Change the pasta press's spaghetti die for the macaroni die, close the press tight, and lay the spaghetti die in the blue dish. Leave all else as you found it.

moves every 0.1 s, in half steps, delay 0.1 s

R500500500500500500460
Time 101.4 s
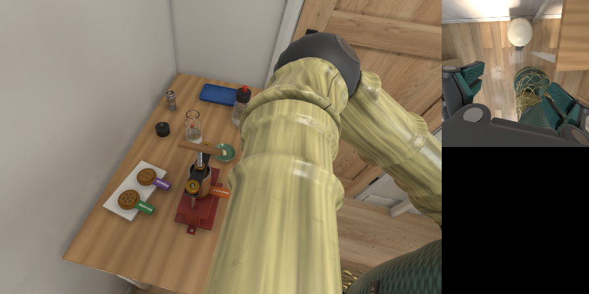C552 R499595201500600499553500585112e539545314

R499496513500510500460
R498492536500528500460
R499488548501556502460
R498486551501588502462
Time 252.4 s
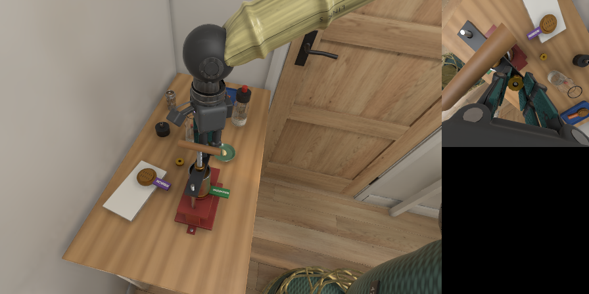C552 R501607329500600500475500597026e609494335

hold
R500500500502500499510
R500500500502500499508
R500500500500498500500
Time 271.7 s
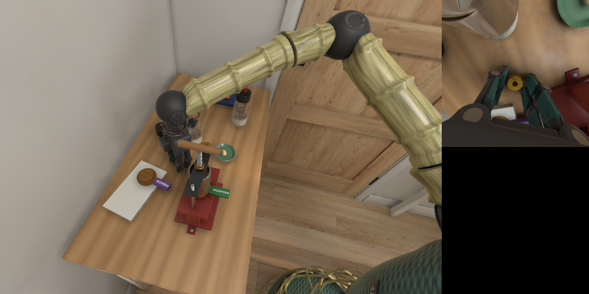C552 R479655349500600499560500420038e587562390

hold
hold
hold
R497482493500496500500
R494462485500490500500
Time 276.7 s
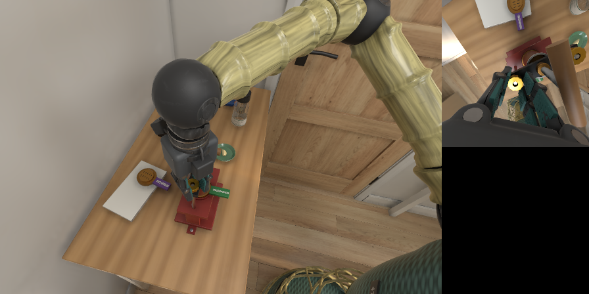C552 R494606301500600499582500557026e585546380

R500502500500606500500
R500502500500606500500
R500502500500608500500
R500502500500610500500
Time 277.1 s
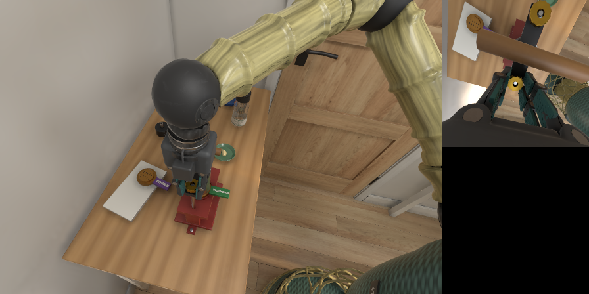C552 R494606301500600499595500470026e589536375

R499502498500612500500
R499502498500612500500
R499502498500612500500
R500502500500610500500
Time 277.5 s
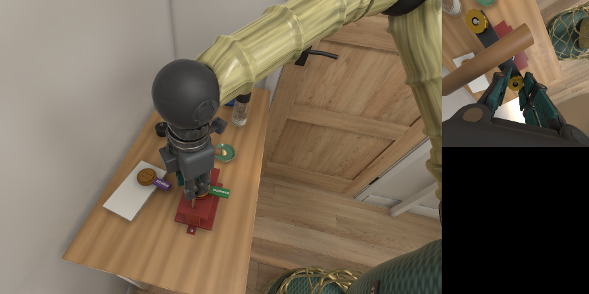C552 R495606301500600500541500409026e592525368

R500502500500612500500
R499502498500616500500
R499502498500616500500
R499502498500618500500
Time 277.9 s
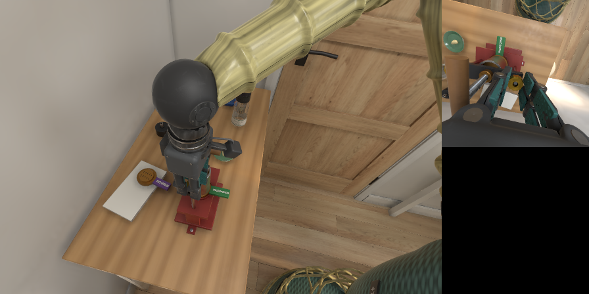C552 R495606301500600500469500405026e596514358

R499502498500616500500
R499502498500616500500
R499502498500616500500
R499502498500618500500
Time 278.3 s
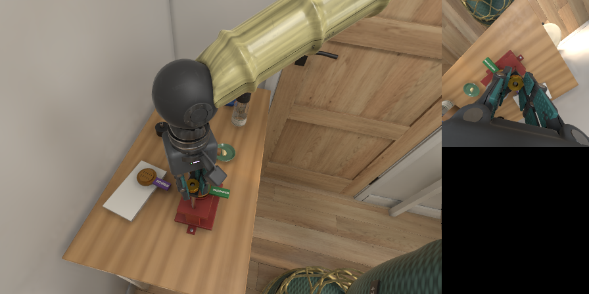C552 R495606301500600499406500465026e599502342

R501500497500616500500e507454395
R501500497500618500500
R501500497502612499500e500470402
R499500498500606500500e498486444
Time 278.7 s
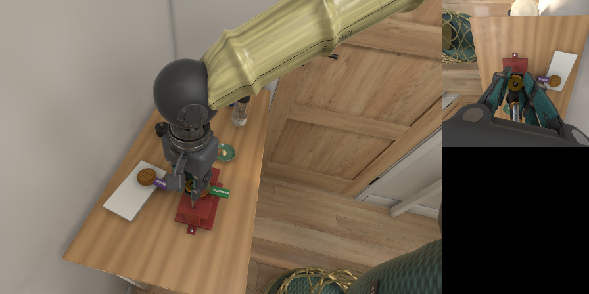C552 R495606301500600499420500560026e600492321

R499500498500590500500e498496481
R499500498499552498500
hold
hold
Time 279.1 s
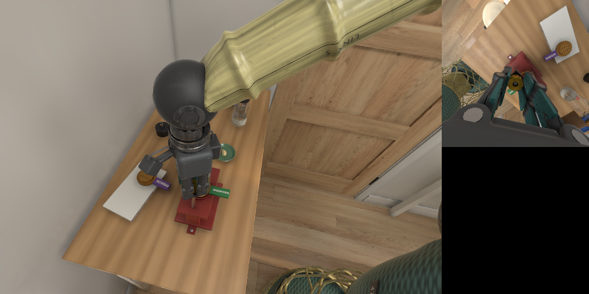C552 R495606301500600500469500595026e600490313

hold
R500498500500498500510
R500498500500498500508
hold
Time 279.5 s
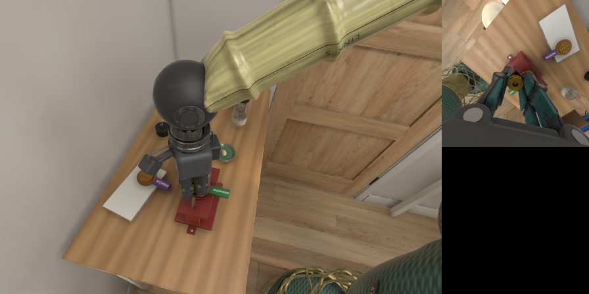C552 R495606301500600500471500596033e600490313

hold
R502500499500492500500
R501500497500450500500
R500502500500406500500
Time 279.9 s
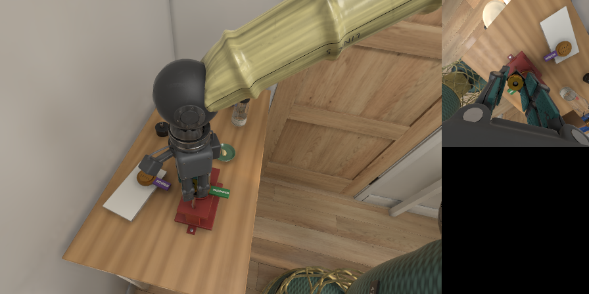C552 R495606301500600500469500595034e601490313

R499502503500386500500
R500500500500382500500
R501498497500382500500
R500500500500382500500
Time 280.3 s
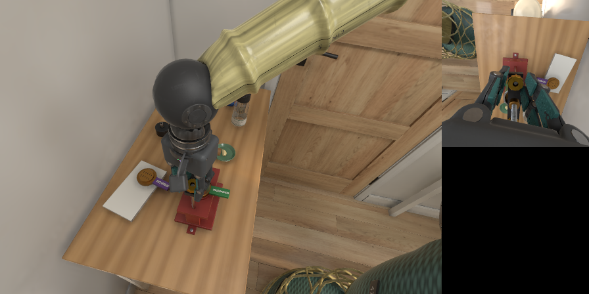C552 R495606301500600500406500534034e600498334

R499502503500382500500
R500502500500384500500
R499500498502382499500
R499500498502382499500
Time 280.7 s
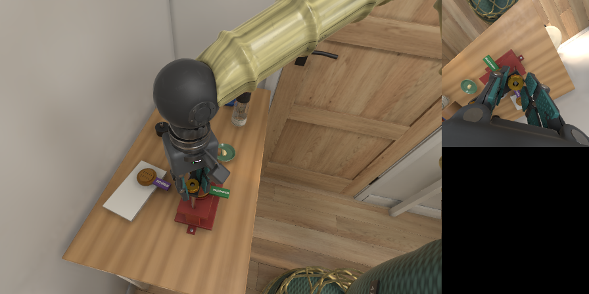C552 R495606301500600500415500448034e597510353

R500500500500386500500
R500500500499388498500
R502500499499386498500
R499502498500386500500
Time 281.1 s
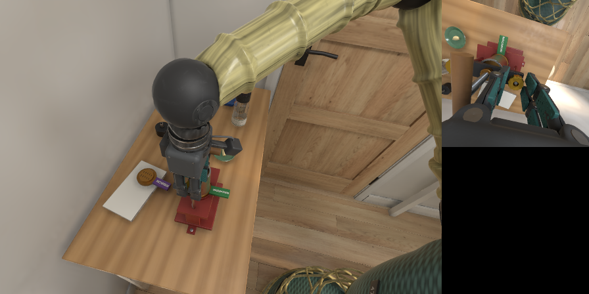C552 R495606301500600500475500403034e593522366

R499502498500390500500
R502500499500392500500
R500500500500394500500
R500500500500394500500
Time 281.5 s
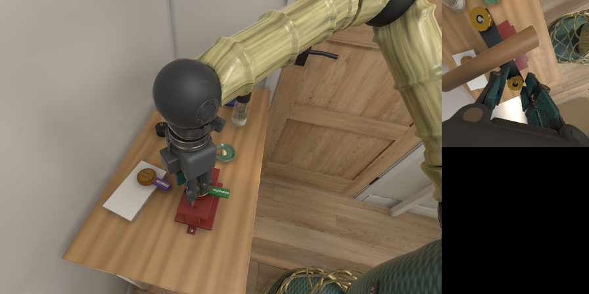C552 R495606301500600500556500417034e590534374

R499500498502392499500
R499502498502392499500
R499502498500394500500
R500500500499392498500
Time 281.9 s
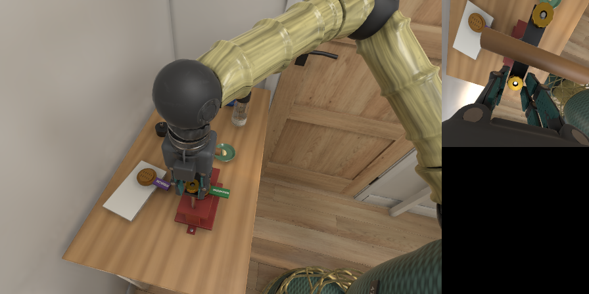C552 R494606301500600500600500494034e586544379

R500500500502392499500
R499500498502392499500
R501500497500392500500
R502500499499396498500
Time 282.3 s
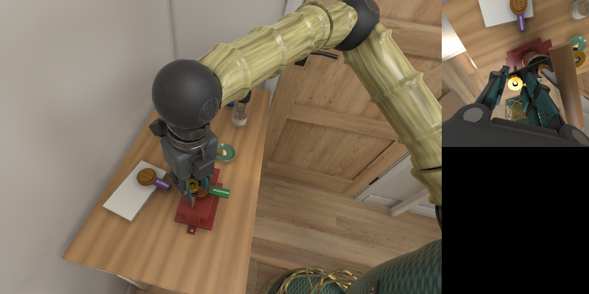C552 R494606301500600500573500569034e583552382

R500500500502396499500e484540509
R499500498500396500500
R499500498500398500500
R500500500500410500500
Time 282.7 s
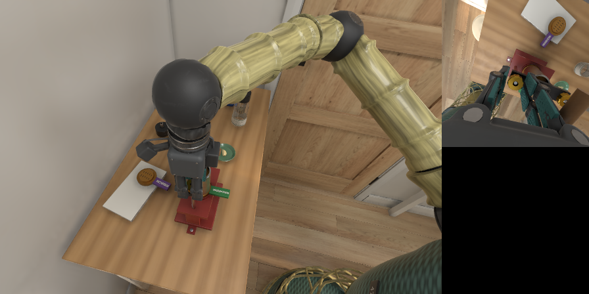C552 R494606301500600499503501600034e580561385

R500502500500448500500
R500500500502484499466
hold
hold
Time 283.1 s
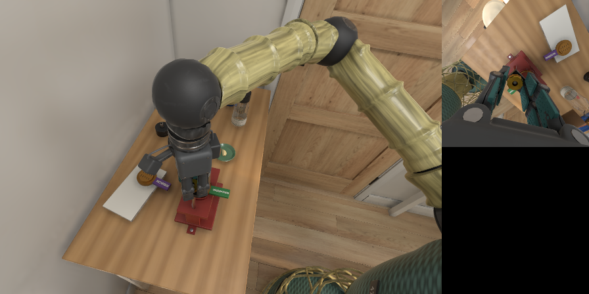C552 R495606301500600500470500595031e579565385

hold
R501500502500514500500
R501500502500552500500
R501500502500588500500e509476496
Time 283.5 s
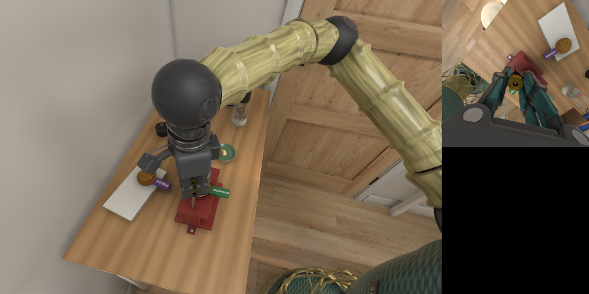C552 R494606301500600500479500598026e579564385

R501500502500602500500
R501500502500604500500
R501502502500606500500
R501502502500606500500
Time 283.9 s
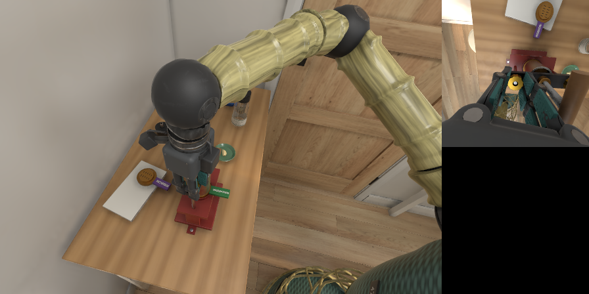C552 R494606301500600500552500585026e581558384

R501502502500608500500
R501502502500612500500e515464489
R501502502500610500500
R501502502500608500500
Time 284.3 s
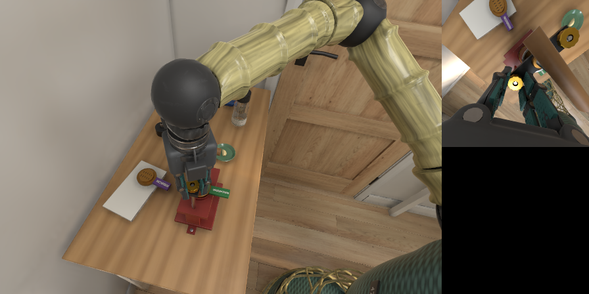C552 R494606301501600499598500521026e584549381

R501502502501608502500
R501502502500610500500
R501502502500610500500
R501502502502610499500
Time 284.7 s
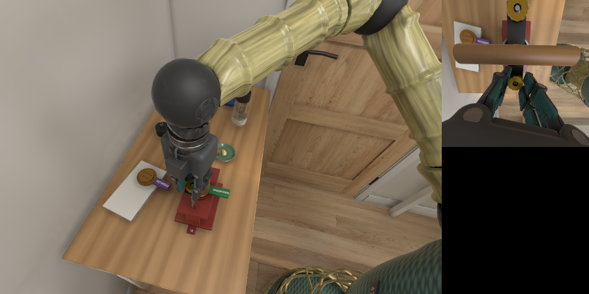C552 R494606301500600499588499453026e588540377

R501502502502610499500
R501502502500612500500e516454471
R501502502500614500500
R501502502500614500500
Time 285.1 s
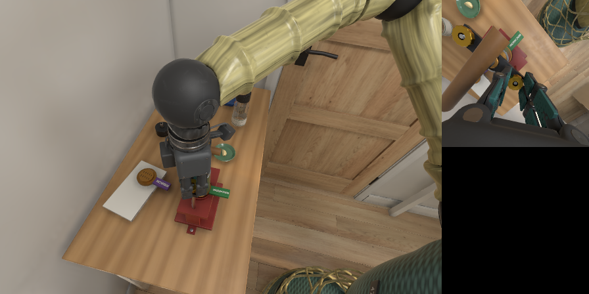C552 R495606301500600499514499401026e591530371

R501502502500614500500
R501502502500616500500
R500502500500614500500
R500502500500616500500
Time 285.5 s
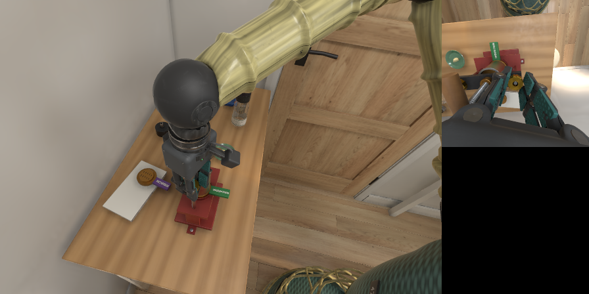C552 R495606301500600499435499424026e595518362

R500502500500618500500
R500502500500618500500
R500502500500618500500
R500502500500620500500
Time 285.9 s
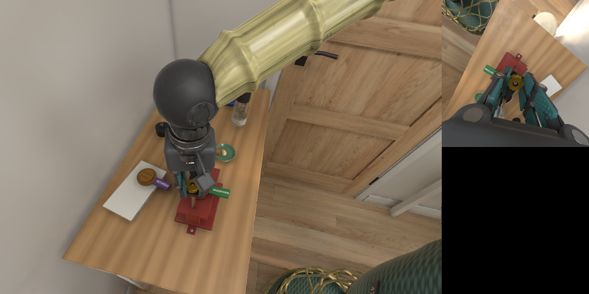C552 R495606301500600499400500503026e598506348

R500502500499618498500
R500502500499618498500
R502502499501618497500
R500502500502600499500e502466397
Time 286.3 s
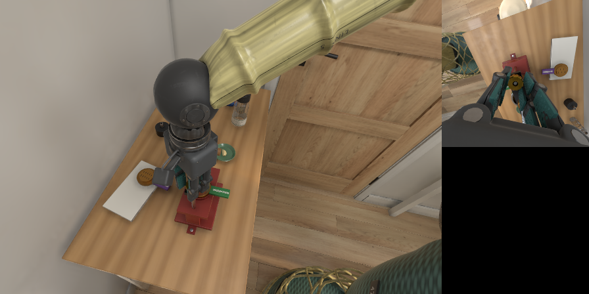C552 R495606301500600499440501580026e600495329

R500502500502554499500
hold
hold
R500502500500498500510
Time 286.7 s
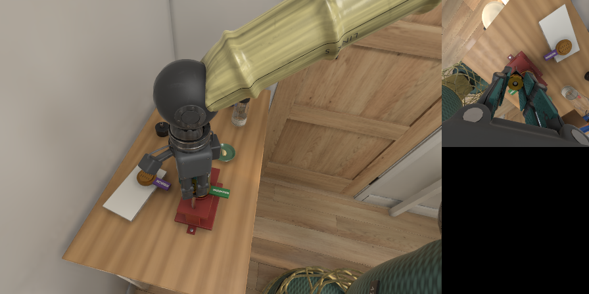C552 R495606301500600500472500596026e601491316

R500502500500498500508
hold
hold
R502498499500496500500
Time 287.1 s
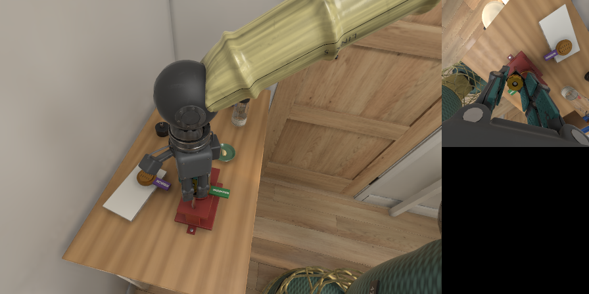C552 R495607301500600500471500596034e600491316

R502500499500460500500
R499500498502412499500
R498500501502388499500
R500500500500382500500
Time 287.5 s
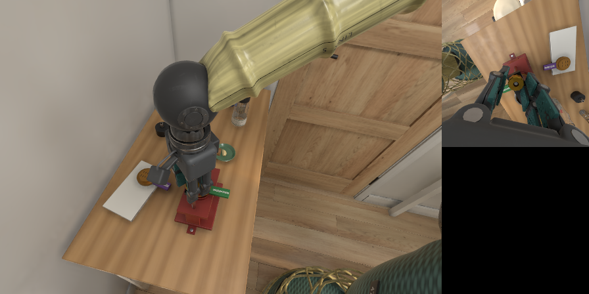C552 R495606301500600500434500575034e600494324

R500500500500380500500
R500500500500380500500
R500500500500382500500e488552579
R500500500500382500500
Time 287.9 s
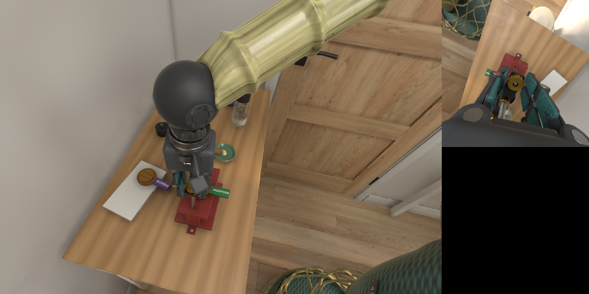C552 R495606301500600500400500494034e598504345

R499500498500384500500
R500502500500382500500
R500502500500384500500
R500500500502386499500
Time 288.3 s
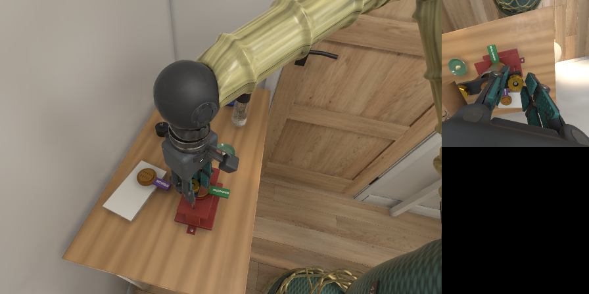C552 R495606301500600500442500419034e595516361

R500500500502388499500
R499500498499388498500
R501500497499388498500
R500500500500390500500
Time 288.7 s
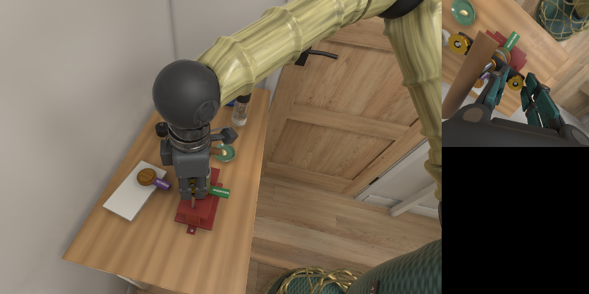C552 R495606301500600500524500403034e591529371

R500500500500392500500
R499502498500392500500
R499502498500392500500
R500500500502392499500
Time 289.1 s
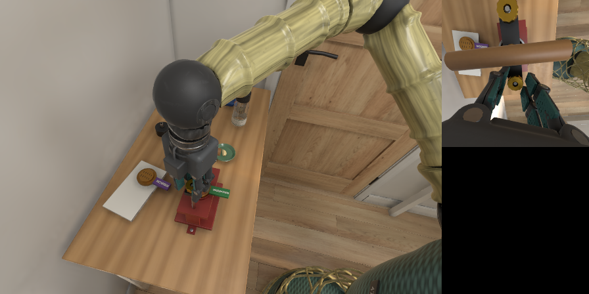C552 R494606301500600499587500451034e588539377

R502500499502392499500
R501500497500392500500
R499500498500394500500
R500500500502392499500
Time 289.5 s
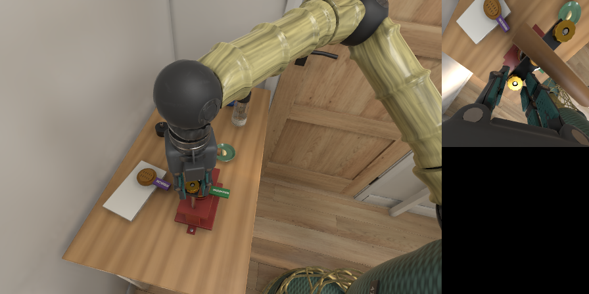C552 R495606301500600500598500520034e585548381

R500500500502392499500
R499500498499394498500e483544512
R500502500500396500500
R500502500500396500500
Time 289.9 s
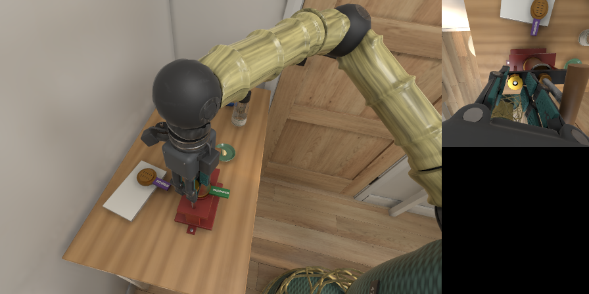C552 R495606301500600499544501590034e582557384

R499500498502398499500
R499498498502404499500
R500500500500440500500
R501500502500478500466
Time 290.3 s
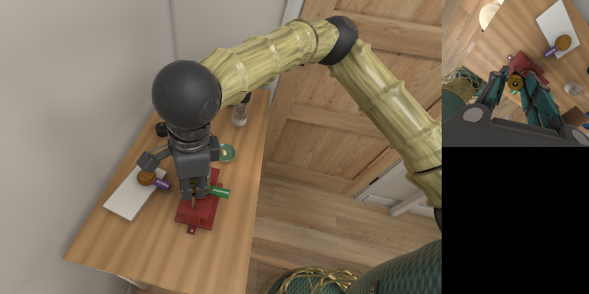C552 R494606301500600500474500596034e579564385

hold
hold
hold
R500500500500508500500
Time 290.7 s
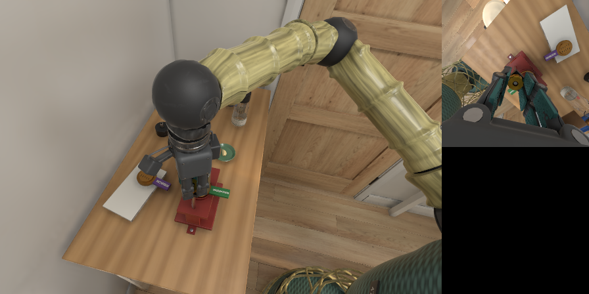C552 R495606301500600500470500595027e579565385

R500500500500546500500e504492498
R500500500500584500500
R501500502500598500500
R501500502500602500500
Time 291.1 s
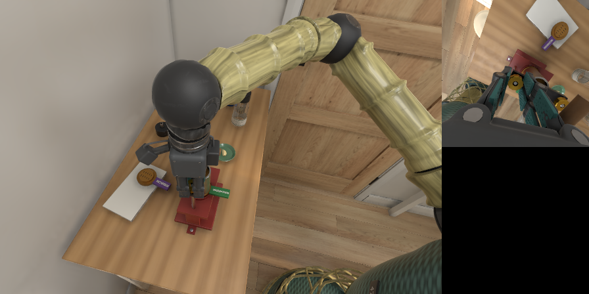C552 R495606301500600500512500599026e580563385

R501500502500604500500
R501500502500606500500e511466491
R501500502500608500500
R501500502500608500500
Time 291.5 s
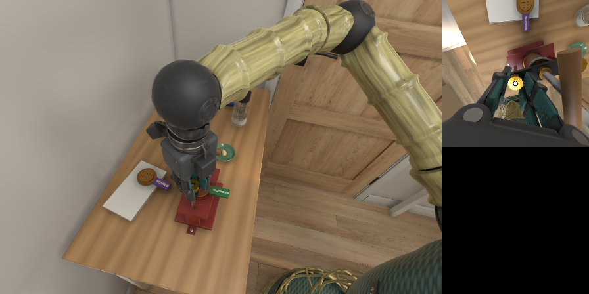C552 R494606301500600500572500569026e582555383

R501502502500610500500
R501502502500608500500
R501502502500608500500
R501502502502610499500e514458481
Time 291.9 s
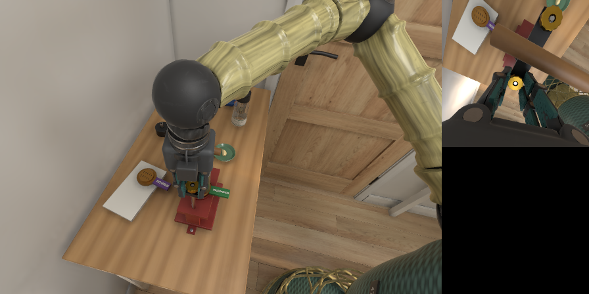C552 R494606301500600499599500485026e586546380

R501502502502608499500
R501502502500608500500
R501502502500608500500
R501502502500610500500
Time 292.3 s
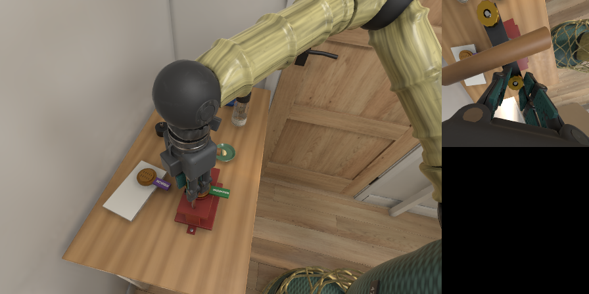C552 R494606301500600499557500418026e589536376

R503502501500612500500
R503502501500614500500
R503502501500614500500
R503502501500614500500
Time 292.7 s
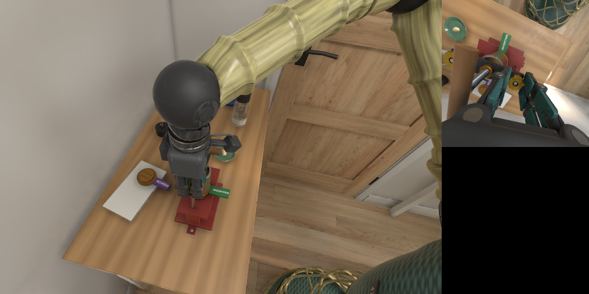C552 R494606301500600500476499403026e593525368

R503502501500612500500
R502502499500614500500
R502502499500618500500
R502502499499618498500
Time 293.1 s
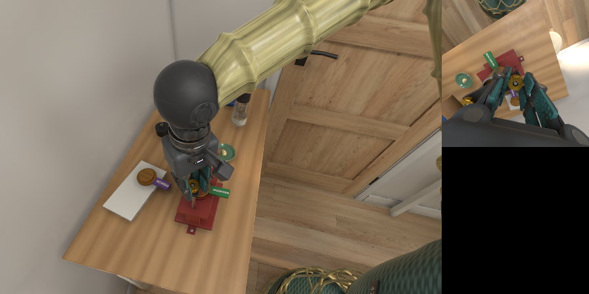C552 R495606301500600499411500455026e596513357

R502502499499618498500
R502502499500620500500
R502502499502620499500
R500502500501616497500
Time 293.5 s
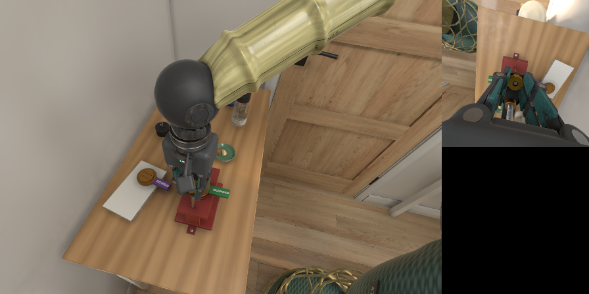C552 R495606301499600499405500531026e599501341

R500502500501606497500
R500502500500596500500
R500502500500572500500e501474417
R500502500500534500500
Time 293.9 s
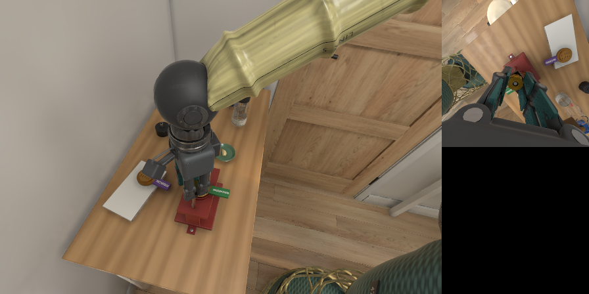C552 R495607301500600499464501593026e600493322

hold
hold
R500502500502498499510
R500502500502498499507
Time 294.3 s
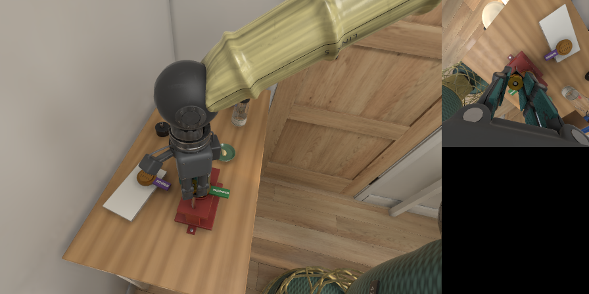C552 R495607301500600499472500596027e600491316

R500500500500500500500
hold
R500500500500492500500
R499500498500448500500
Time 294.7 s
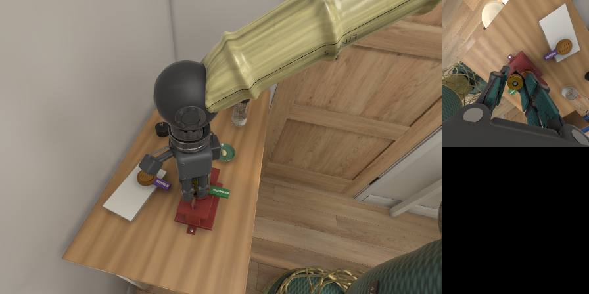C552 R495607301500600500471500596034e600491315

R501500497500404500500
R501500502500386500500
R501500502500384500500
R499500498500382500500
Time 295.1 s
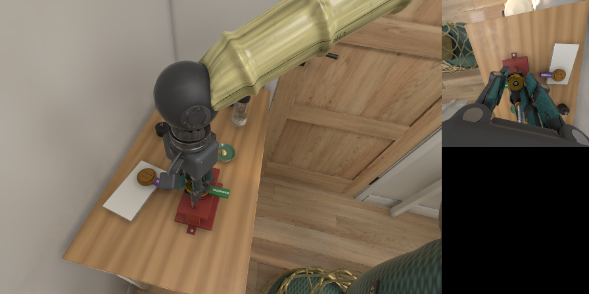C552 R495607301500600500416500554033e600496331

R499500498500382500500
R500500500500382500500
R500500500500382500500e486554569
R500500500500382500500
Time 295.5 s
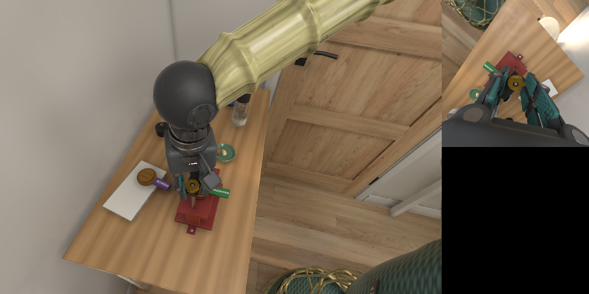C552 R495607301500600500405500468033e597508351

R499500498500382500500
R500502500500386500500
R500502500500388500500
R499500498500388500500
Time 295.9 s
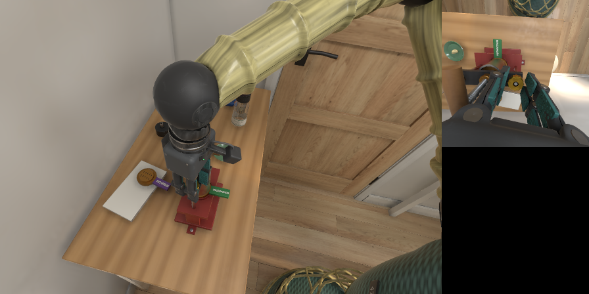C552 R495607301500600500455500411033e594520364

R499500498502388499500
R500502500502390499500
R502500499500392500500
R502500499499392498500
